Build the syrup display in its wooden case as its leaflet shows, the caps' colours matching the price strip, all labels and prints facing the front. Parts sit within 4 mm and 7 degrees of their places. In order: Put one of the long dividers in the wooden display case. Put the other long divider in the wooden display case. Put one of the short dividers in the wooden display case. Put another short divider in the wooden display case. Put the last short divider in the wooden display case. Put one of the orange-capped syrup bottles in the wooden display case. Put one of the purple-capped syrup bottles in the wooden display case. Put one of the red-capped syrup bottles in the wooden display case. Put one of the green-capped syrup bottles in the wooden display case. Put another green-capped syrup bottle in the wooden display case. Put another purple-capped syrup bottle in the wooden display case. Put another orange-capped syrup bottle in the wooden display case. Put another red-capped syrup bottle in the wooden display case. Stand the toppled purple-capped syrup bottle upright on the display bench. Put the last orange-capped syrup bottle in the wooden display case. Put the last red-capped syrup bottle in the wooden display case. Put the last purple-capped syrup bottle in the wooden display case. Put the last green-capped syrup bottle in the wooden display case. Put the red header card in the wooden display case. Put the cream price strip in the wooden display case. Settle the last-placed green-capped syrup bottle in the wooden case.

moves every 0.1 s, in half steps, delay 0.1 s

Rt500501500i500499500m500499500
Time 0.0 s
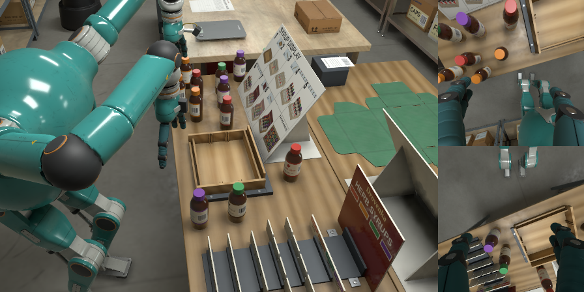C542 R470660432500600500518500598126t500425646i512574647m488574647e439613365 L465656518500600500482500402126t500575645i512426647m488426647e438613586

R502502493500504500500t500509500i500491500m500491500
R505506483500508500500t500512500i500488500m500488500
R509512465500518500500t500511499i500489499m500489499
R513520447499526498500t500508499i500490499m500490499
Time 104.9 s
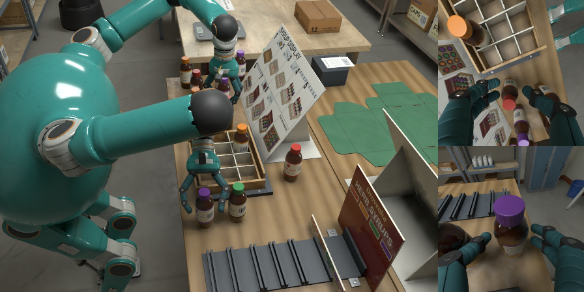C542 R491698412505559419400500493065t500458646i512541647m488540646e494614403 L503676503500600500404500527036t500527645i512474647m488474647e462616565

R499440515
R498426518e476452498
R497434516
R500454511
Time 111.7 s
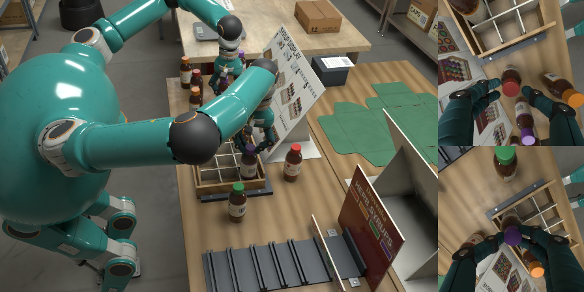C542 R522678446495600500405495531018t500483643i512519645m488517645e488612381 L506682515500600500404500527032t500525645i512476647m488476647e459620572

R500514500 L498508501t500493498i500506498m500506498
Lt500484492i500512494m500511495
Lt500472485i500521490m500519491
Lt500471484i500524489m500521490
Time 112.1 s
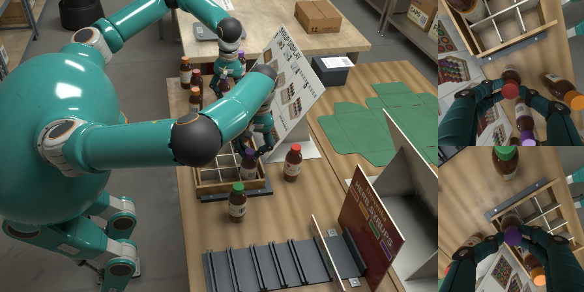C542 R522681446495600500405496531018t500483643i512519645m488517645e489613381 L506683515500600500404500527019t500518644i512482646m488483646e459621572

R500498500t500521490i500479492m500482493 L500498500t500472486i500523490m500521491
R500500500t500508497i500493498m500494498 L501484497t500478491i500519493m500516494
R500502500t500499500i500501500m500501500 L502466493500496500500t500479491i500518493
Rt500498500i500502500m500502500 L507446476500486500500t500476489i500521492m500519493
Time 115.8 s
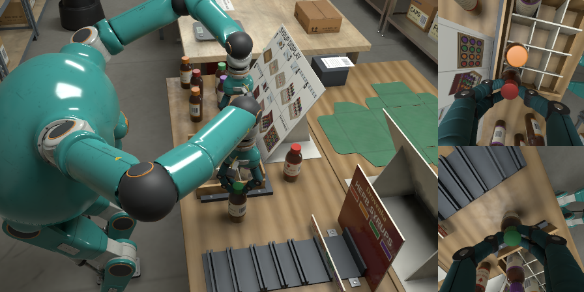C542 R513682415500600500405500531018t500482644i512517646m488517646e471616354 L514681488503600501405503469019t500518644i512482646m488483646e471617549

R503412533500504500500 L500500500t500503500i500497500m500497500
R506402547500506500500 L501486502t500503500i500496500m500496500
R506402553500508500500e518456551 L499468504t500505500i500496500m500494500e492480501
R507406557500508500500e518452557 L501444521i500496500m500494500e482470510
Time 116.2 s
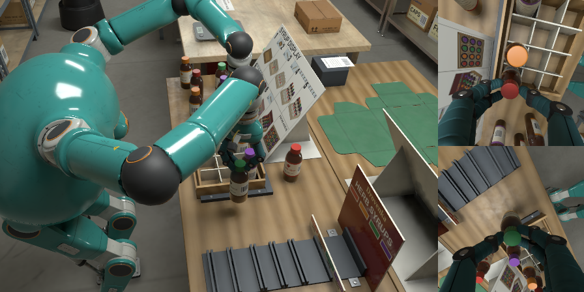C542 R514665422500600500406500533018t500482644i512517646m488517646e473611359 L514680488503600501405503469026t500522644i512478646m488480646e470616549

R509410561500510500500e518456564 L504430541500498500500t500504501i500497500
R510426575500512500500e524462574 L510444569500496500500
R512446589500512500500e526466584 L513468591500494500500
R515474601500514500500e528474590 L515482603500494500500i500499500
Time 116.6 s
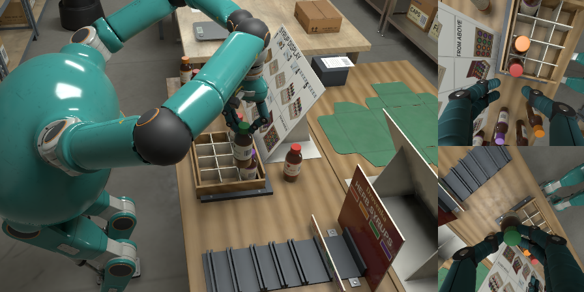C542 R515646435500600500409500540018t500482644i512517646m488517646e478602373 L515668497503600501406503467035t500527645i512474646m488474646e466611554

R515504601500516500500e529488587 L513488603501496502500
R512542581500512500500e527504565 L513488603501496502500
R509572556500508500500e525518540 L515490603500494500500
R506586528e521528512 L515490603500494500500
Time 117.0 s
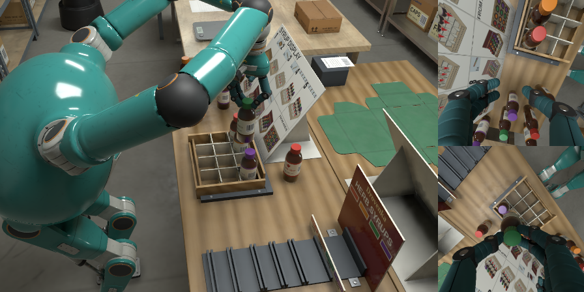C542 R518647456500600500413500549018t500482644i512517646m488517646e484599391 L518665520502600500407502463036t500527645i512474646m488474646e459612566

R501586508501502497500e517530494 L515488603501494502500
R499568498e511522490 L515488603501494502500
R499544498e506514494 L513488603500494500500
R500520500 L513490603500494500500
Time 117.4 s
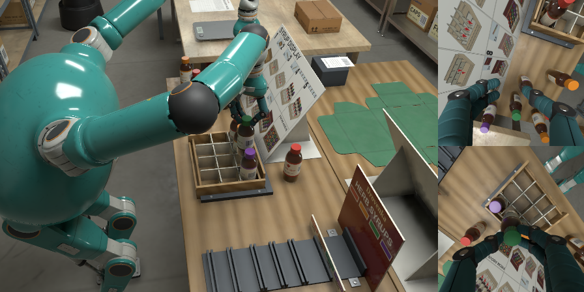C542 R519665459500600500414500551018t500482644i512517646m488517646e488605391 L521662545501600500409501459036t500527645i512474646m488474646e453614576

R500506500 L513490603501494502500
L515488603500494500500
L516494600500494500500
L512514589
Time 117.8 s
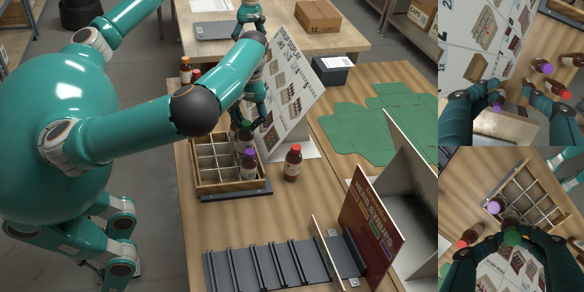C542 R519667459501600500414500551018t500482644i512517646m488517646e488605391 L524660565501600499411500455036t500527645i512474646m488474646e451616578

L510536571502498499500e503516508
L507554544502498499500e500518511
L504564518e496522514
L502560506500498500500e496520512
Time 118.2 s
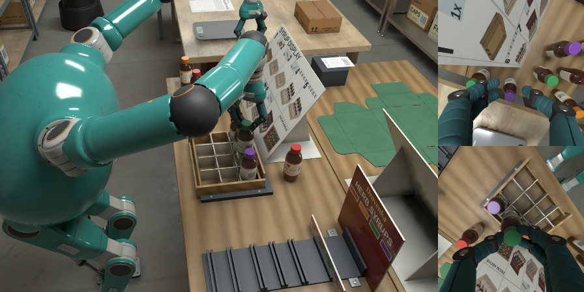C542 R519667459501600500414500551018t500482644i512517646m488517646e488605391 L525667580500600499412500453036t500527645i512474646m488474646e452619579

L501542502e497516510
L500522500e498508505
L499506498
hold
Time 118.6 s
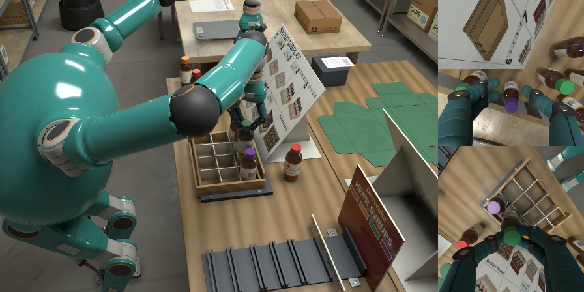C542 R519667459500600500414500551018t500482644i512517646m488517646e488605391 L526676581500600500412500452036t500527645i512474646m488474646e451623581

hold
R501512497501500504500 L491502516
R503528497502500506500 L479506535
R502548499 L467514552
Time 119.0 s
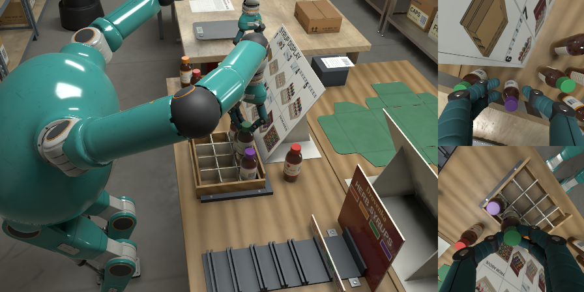C542 R519669459499600501414498551018t500482644i512517646m488517646e488606391 L524677583500600500412500452036t500527645i512474646m488474646e451623582

R500558500 L463518558
R500550500 L474524541
R500534500e504508501 L488526519t500496500i500504500m500503500
R500516500 L497520503t500488500i500512500m500511500
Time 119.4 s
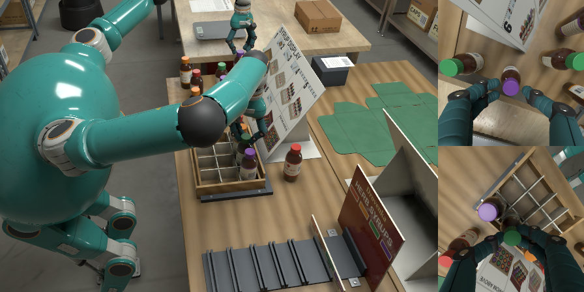C542 R519680459498600501414498551018t500482644i512517646m488517646e491611391 L518681593500600499412500452036t500527645i512474646m488474646e444625588

L500514500
Lt500497499i500502499m500501500
Lt500489494i500508496m500506497
Lt500476487i500518492m500515493
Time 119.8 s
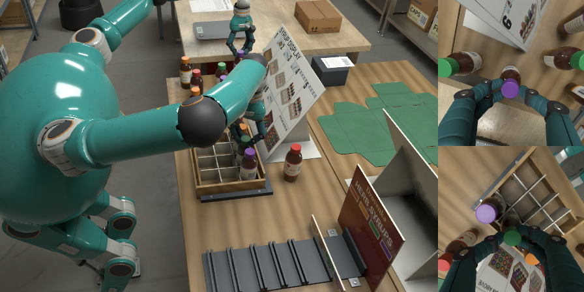C542 R519681459498600501414498551018t500482644i512517646m488517646e491611391 L518683593500600499412500452021t500519645i512480646m488482646e444626588

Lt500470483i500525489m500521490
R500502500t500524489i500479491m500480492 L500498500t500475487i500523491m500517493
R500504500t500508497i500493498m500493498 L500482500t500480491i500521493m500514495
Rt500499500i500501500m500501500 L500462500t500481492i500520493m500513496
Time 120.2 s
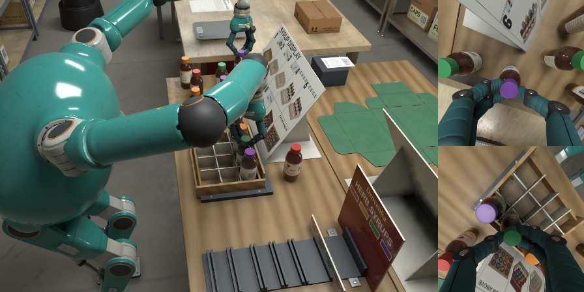C542 R519681459498600501414498551019t500482645i512518646m488517646e491611391 L518682593500600500412500452018t500517643i512480646m488484645e444625588

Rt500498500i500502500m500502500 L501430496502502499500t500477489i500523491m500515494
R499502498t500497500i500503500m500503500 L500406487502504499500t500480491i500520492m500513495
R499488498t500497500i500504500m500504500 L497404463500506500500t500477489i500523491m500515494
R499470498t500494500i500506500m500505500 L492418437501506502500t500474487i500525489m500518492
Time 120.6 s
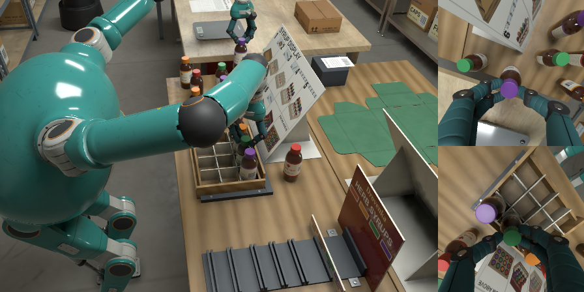C542 R519681459498600501414498551025t500479645i512521646m488520646e491611391 L518667591501600500411500454015t500515643i512480646m488487644e444621587

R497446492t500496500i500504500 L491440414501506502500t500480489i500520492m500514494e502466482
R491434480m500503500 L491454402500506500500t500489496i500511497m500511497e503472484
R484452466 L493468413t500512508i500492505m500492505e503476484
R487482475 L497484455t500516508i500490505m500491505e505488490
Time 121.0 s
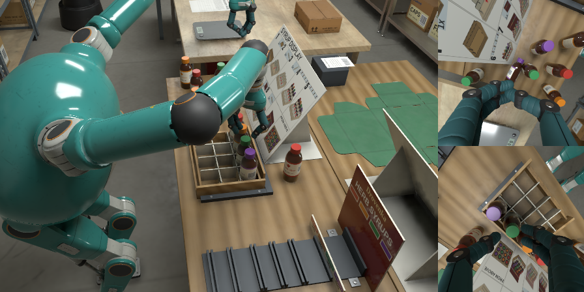C542 R517669455498600501414498551034t500474645i512525647m488525646e487607386 L516654570501600500409501458000t500501639i512495643m488494643e445613582

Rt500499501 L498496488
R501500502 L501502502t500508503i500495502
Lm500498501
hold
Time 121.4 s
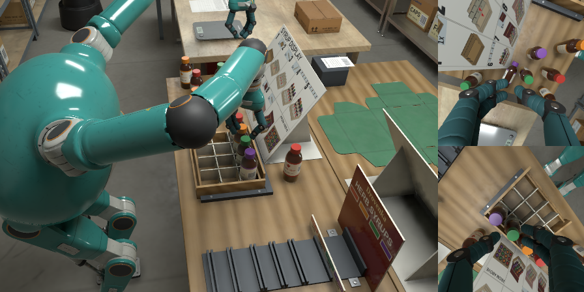C542 R517669454498600501414498551035t500473646i512525647m488525646e487607385 L516654569500600500409500458010t500514645i512487646m488487646e445613582

Lt500501500i500499500m500498500
L496508495500504500500t500509500i500490500m500490500
L488520489500508500500t500512500i500487500m500487500
L476538479500516500500
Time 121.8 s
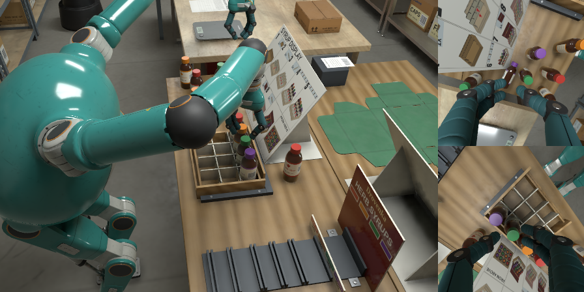C542 R517669454498600501414498551035t500473646i512525647m488525646e487607385 L516655568500600500408500460021t500520645i512482646m488481646e445613582

L463558468500526500500
L456572460500532500500t500502500m500498500
L455574457500534500500
L461562463500528500500
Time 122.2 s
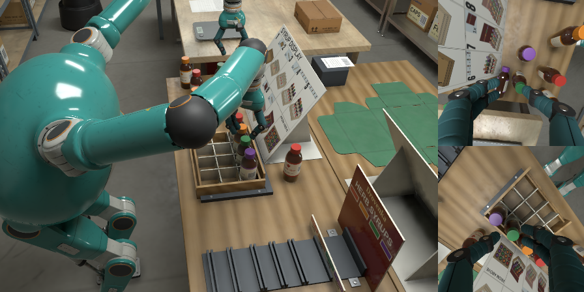C542 R517669454498600501414498551035t500473646i512525647m488525646e487607385 L506670559500600501402501482037t500527646i512474647m488474647e439618589

L472544476498520501500
L485524488498510501500
hold
L499502498
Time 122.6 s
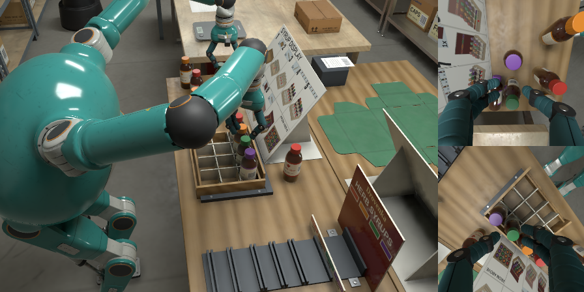C542 R517669454498600501414498551035t500473646i512525647m488525646e487607385 L503676556500600500400500491037t500527646i512473647m488474647e437620591

hold
hold
L499500504500498500500
L500500511500492500500
L497504520500484500500e489494504
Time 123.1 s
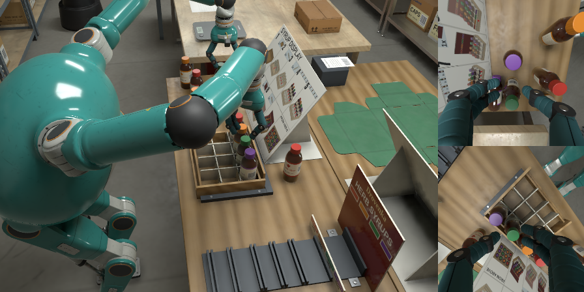C542 R517669454498600501414498551035t500473646i512525647m488525646e487607385 L503676557500600500401500489037t500527646i512473647m488474647e436620591

L493506528500476500500
L492506532500472500500
L494508536500470500500
L495510534500474500500
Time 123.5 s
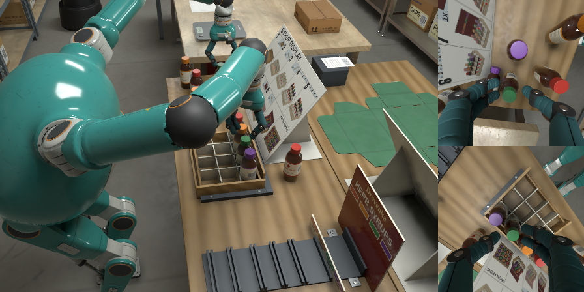C542 R517669454498600501414498551035t500473646i512525647m488525646e487607385 L501678563500600500405500469037t500527646i512473647m488474647e433620593

L495514527500478500500
L495518517500484500500
L497522510t500499500i500501500m500501500
L499520503t500491500i500509500m500509500
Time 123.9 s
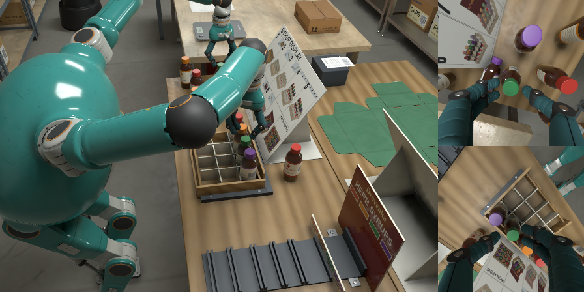C542 R517669454498600501414498551035t500473646i512525647m488525646e487607385 L500681568500600500409500458037t500527646i512474647m488474647e430622594

L500516500500500500500t500488500i500512500m500512500
L502508499t500498500i500501500m500501500
L500504500t500492497i500506498m500506498
R500500500 Lt500479490i500515494m500514494
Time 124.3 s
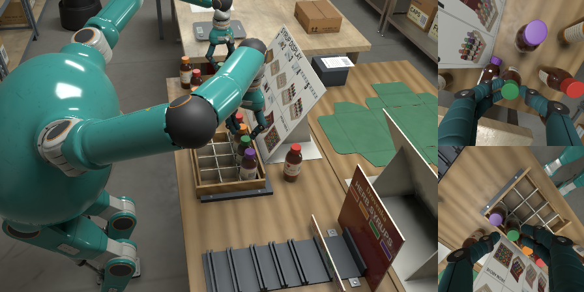C542 R517669454498600501414498551035t500473646i512525647m488525646e487607385 L500683568500600500409500458023t500520645i512480646m488481646e431622594

Lt500469483i500524489m500524489
Li500524489
R497500491 L500490500t500470483i500526489m500525489
R490500478 L500474500t500471484
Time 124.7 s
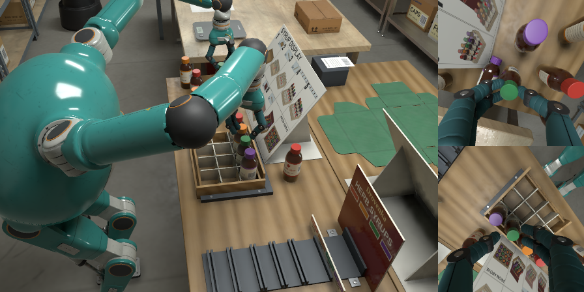C542 R517669453498600501414498551035t500473646i512525647m488525646e487607385 L500684568500600500409500458018t500517644i512482646m488482645e430622595

R480498456 L501444497500498500500
R467496431 L501416496500494500500
R458496413 L500400487500492500500e505468485
R456496407499500498500 L500398475500492500500e512462479
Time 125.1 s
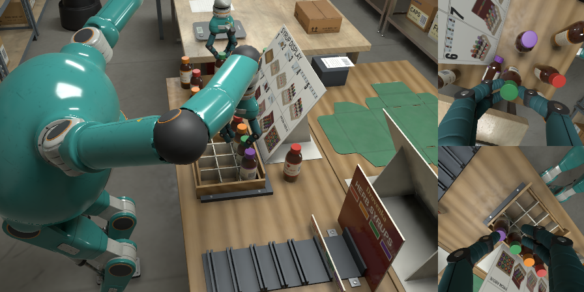C542 R510668440498600501414498551035t500473646i512525647m488525646e480608371 L500668567500600500411500455018t500517644i512482646m488482645e431618593

R456498407 L500402460500490500500
R456498407 L500410445501490502500
R459498408e435522423 L502428429501490502500
R459498408e430524429 L503452412500490500500
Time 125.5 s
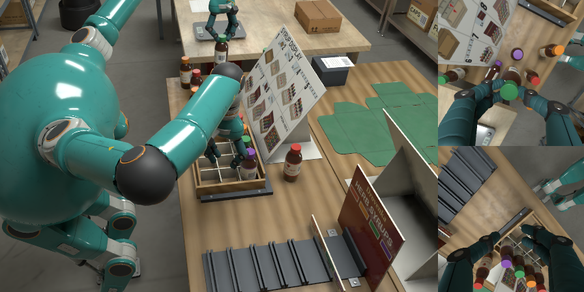C542 R502668422500600501414499551035t500473646i512525647m488525646e471611356 L500650557500600500414500449018t500517644i512482646m488482645e434612588

R456496407498500501500 L503472401500490500500
R456496407 L504486397500490500500
R456498407 L505494394501490502500e540478452
R456498407 L505496394500490500500e540474445
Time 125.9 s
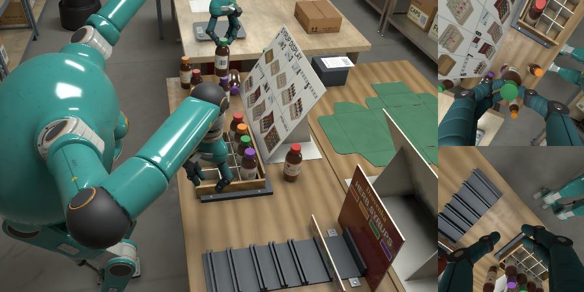C542 R493667402500600501414499551035t500473646i512525647m488525646e455618341 L502645536500600500418500443018t500517644i512482646m488482645e443607580

R457498409497500499500 L503496395500490500500e539478444
R460498412e416542466 L503496395498490501500e538480440
R466498429e429528479 L503496395498490501500e538480433
R476498451 L505496394500490500500e537482430
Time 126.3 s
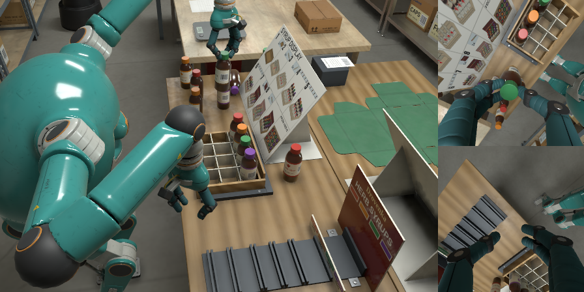C542 R483666381500600500414500551035t500473646i512525647m488525646e432630331 L503644510500600500423500436018t500517644i512482646m488482645e454600563

R489498474 L503496395500490500500e535484424
R496500489 L503498395500490500500e531486421
L504498397498490501500e528490418
L503498395498490501500e523492415
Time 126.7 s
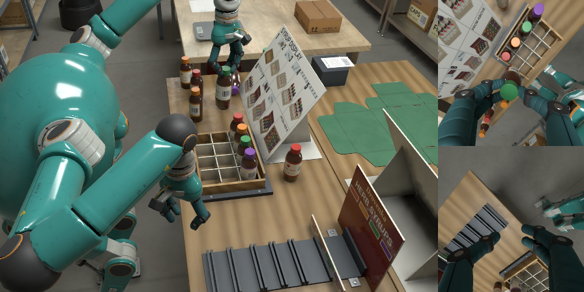C542 R481666378500600500414500551035t500473646i512525647m488525646e429632330 L504643487500600500428500430018t500517644i512482646m488482645e461597546

L503506395500490500500e522498412
L504512397499490498500e518502413
L505532407499490498500e517512422
L505556424500490500500e518522438
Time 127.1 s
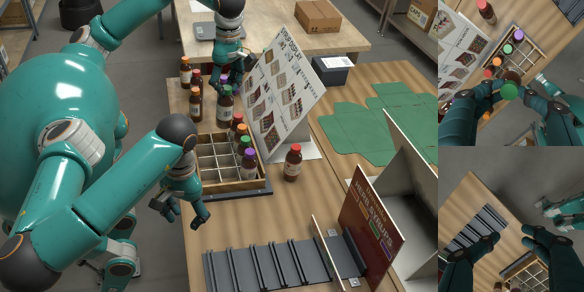C542 R481666378500600500414500551035t500473646i512525647m488525646e429631330 L505646467500600500433500426018t500517644i512482646m488482645e464597531

L502576453500490500500e518526468
L501584478497492499500e518528498
L499574496e516526509
L501552502
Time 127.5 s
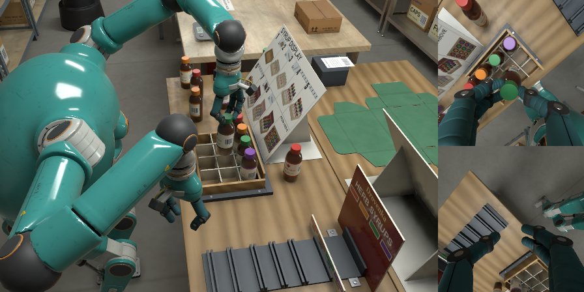C542 R481666378500600500414500551035t500473646i512525647m488525646e429631330 L506662459500600500438500422018t500517644i512482646m488482645e468603523

L501528502500500500500
L500510500
hold
hold
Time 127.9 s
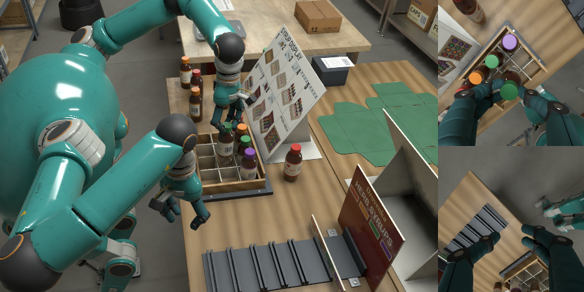C542 R481666378500600500414500551035t500473646i512525647m488525646e429632330 L506668459500600500438500422018t500517644i512482646m488482645e470606524

hold
L502500499503500497500
L502504499504502492500
L501508497
L502510499501500497500
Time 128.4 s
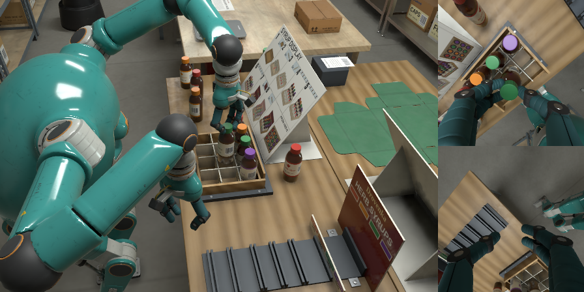C542 R481666378500600500414500551035t500473646i512525647m488525646e429632330 L506669459503600502437503422018t500517644i512482646m488482645e470605523

L500518500
L500528500
L500540500t500471485i500526488
L500546500
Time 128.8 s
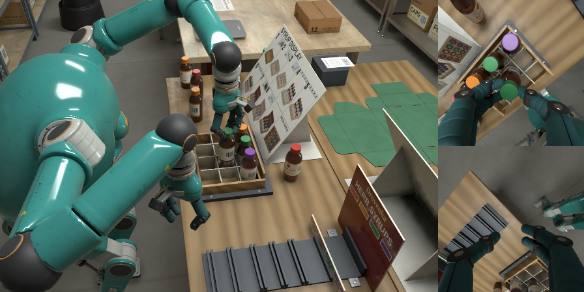C542 R481666378500600500414500551035t500473646i512525647m488525646e429632330 L506674459504600502438504422018t500517644i512482646m488482645e471607523

L498540501
L500526500
L500510500
hold
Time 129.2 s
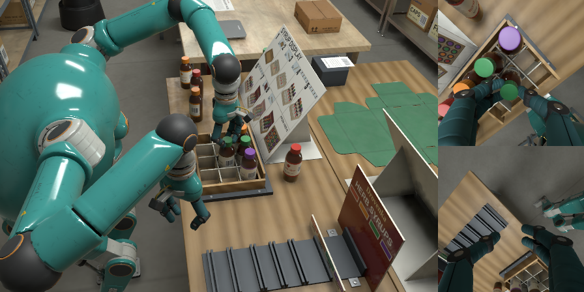C542 R481666378500600500414500551035t500473646i512525647m488525646e429632330 L506681459504600502437504422018t500517644i512482646m488482645e473611524

L500500500
hold
Lt500478490i500520492m500519493
L500502500t500492497i500507498m500507498
Lt500501500i500499500m500499500
Lt500502500i500498500m500498500
L500500500t500503500i500497500m500497500
L500488500t500503500i500496500m500496500
L501470502t500503500
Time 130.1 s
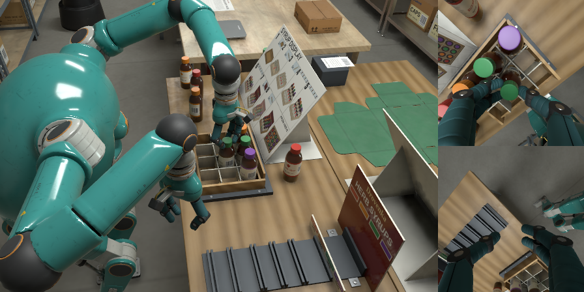C542 R481666378500600500414500551035t500473646i512525647m488525646e429632330 L506681459504600502437504422025t500521644i512479646m488479646e472611524

L500458511500504500500t500503500e488476508
L499458528500510500500t500504500i500497500m500497500
L500472559501520502500t500504500
L498490585501528502500t500503501m500497501
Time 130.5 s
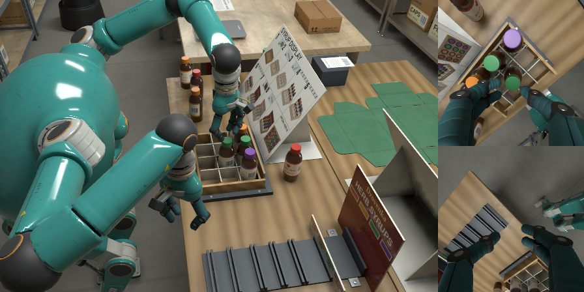C542 R481666378500600500414500551035t500473646i512525647m488525646e429632330 L506674461504600502435504424031t500524645i512476646m488476646e471607526

L499496600501532502500
L501496604501534502500e480504592
L499500604501536502500e473504590
R500500500 L500504606501536502500
